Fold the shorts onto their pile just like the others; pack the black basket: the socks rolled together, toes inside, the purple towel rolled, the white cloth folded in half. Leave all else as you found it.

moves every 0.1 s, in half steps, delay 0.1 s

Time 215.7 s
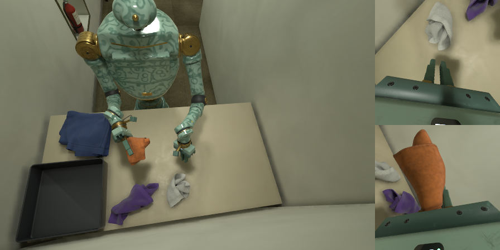C565 R457713307548509413480404479015e410749411 L520755311509590458427535559013e540733396

hold
Re486500496
hold
hold
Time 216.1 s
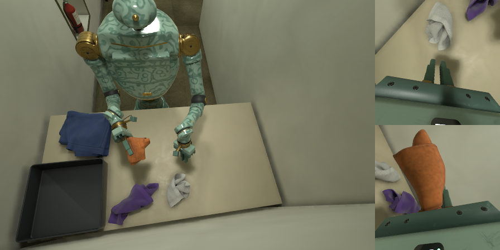C565 R457713307548509413480404479015e409749411 L520755311509590458427535559013e540733396

hold
hold
B500499501
B499498503
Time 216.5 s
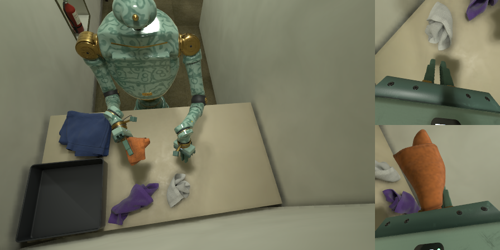C565 R457713307548509413480404479015e408749411 L520755311509590458427535559013e540733396

L498498501 B499497506
B499496508
B499495510
B498495511
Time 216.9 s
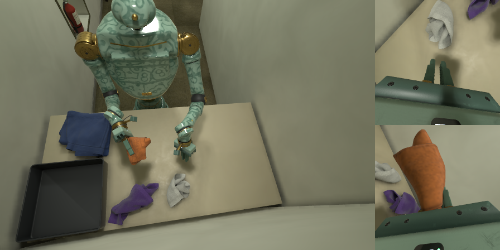C565 R458713307550509414480404479015e408749410 L521755313510590458426535558013e540733397

B498494513
B497493515
B497492516
B497491516
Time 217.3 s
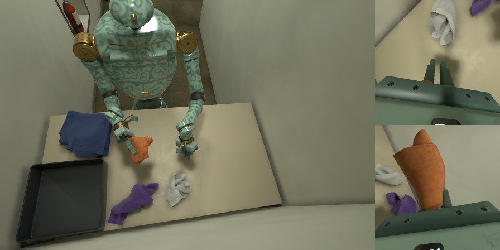C565 R461713308553509416481404478015e407749409 L524755316512590459424535555013e539733401

B498491516
B497491517
B497492517
B497492517
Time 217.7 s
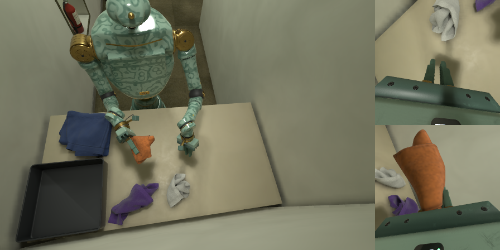C565 R464713309558509419482404477015e405749407 L526755320514590460421535551013e537733406

B498492516
B498492515
B498493513
B498494511
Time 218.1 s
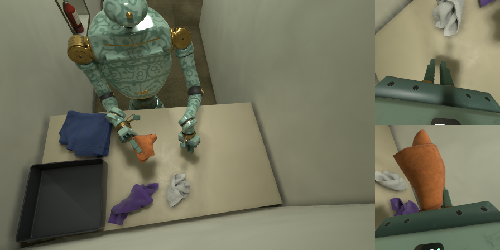C565 R467713310562509422483404476015e403749405 L529755325516590460419535547013e535733411

B498495510
B499496508
B499497506
B499499504
